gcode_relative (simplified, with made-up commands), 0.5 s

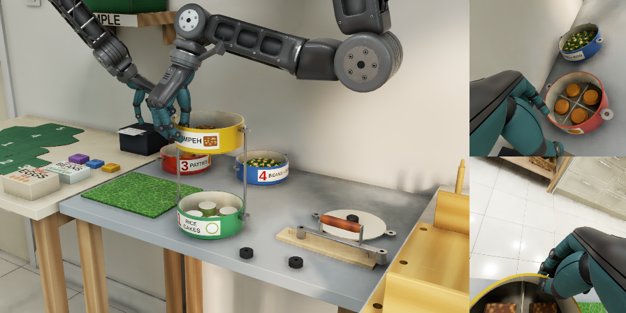R -14 27 993, 21 -11 -97, -88 41 -24, 0, tips 16 42 124, 25 53 125, 7 55 125, -10 43 56. L 300 379 903, 0 0 -100, -71 71 0, 28, tips 15 -17 124, 15 -77 126, 7 -43 74, -10 -41 66. Base. Camera -814 -603 1294, 80 50 -33, 53 -85 0

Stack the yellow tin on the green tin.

T1 G91 G1 X0.4 Y0.8 Z-71.2
T2 G91 G1 X0.0 Y0.0 Z0.0 A0.0 B0.0 C0.0 S28.2
